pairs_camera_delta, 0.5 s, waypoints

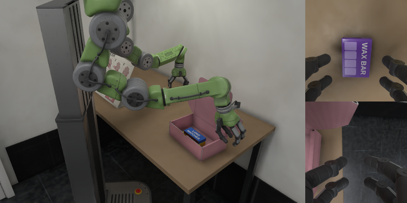R 330 155 994, 35 83 44, 61 15 -77, 24, tips 18 -20 147, 18 20 146, -18 20 147, -18 -20 147. L 170 -93 1616, 0 87 49, 99 -6 12, 75, tips 18 46 146, 18 -46 146, -18 -46 146, -18 46 146. Base. Camera 1541, 0 -87 -49

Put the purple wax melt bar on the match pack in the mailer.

R: position x=+0 y=+0 z=+1 grip=-1 thumb thumb_x=+0 thumb_y=+0 thumb_z=+1 index index_x=+0 index_y=+0 index_z=+1 middle middle_x=+0 middle_y=+0 middle_z=+0 ring ring_x=+0 ring_y=+0 ring_z=+0 | L: position x=+0 y=+36 z=+21 rotation rx=-0.1 ry=+0.2 rz=-0.4 grip=-13 thumb thumb_x=+0 thumb_y=-7 thumb_z=+0 index index_x=+0 index_y=+7 index_z=+0 middle middle_x=+0 middle_y=+7 middle_z=+0 ring ring_x=+0 ring_y=-7 ring_z=+0 | base forward=+0 left=+0 turn_left=+0.0
